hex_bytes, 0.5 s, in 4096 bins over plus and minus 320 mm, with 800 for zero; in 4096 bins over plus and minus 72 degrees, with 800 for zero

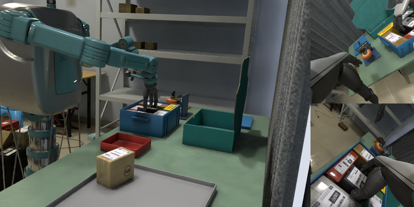R -13 337 1336, -7 99 -15, 37 17 91, 61, tips 15 8 124, 21 84 125, 4 84 125. L -59 257 1664, 0 100 0, -98 0 22, 96, tips 15 12 123, 21 -106 124, 4 -106 125. Base. Camera 1229, 1 23 97, 100 -5 0

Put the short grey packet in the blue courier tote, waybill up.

8007FD7B78008008005DB8007F9800800800800800800800800800800800800800000800800800800800800800800800800800800
